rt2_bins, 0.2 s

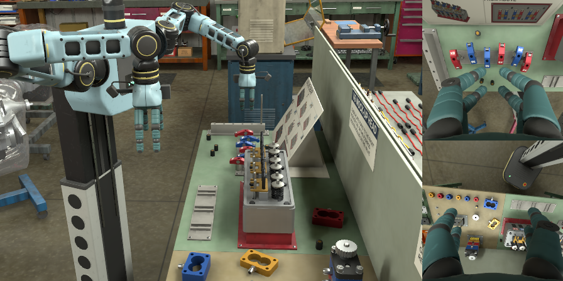R 330 -290 399, 0 0 -100, -44 90 0, 112, tips 19 -66 131, 19 66 131, -19 66 131, -19 -66 131. L 288 480 218, 0 -1 -100, 34 -94 1, 20, tips 19 18 131, 19 -18 131, -19 -18 131, -19 18 131. Base. Camera 896 -1171 831, -39 83 -40, 91 41 -2

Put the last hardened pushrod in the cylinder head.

0 128 128 128 128 128 128 0 128 128 128 128 128 128 128 128 128 128 128 128 118 176 126 128 128 128 208 128 128 128 128 128 128 128 128 128 128 128 128 128 128 128
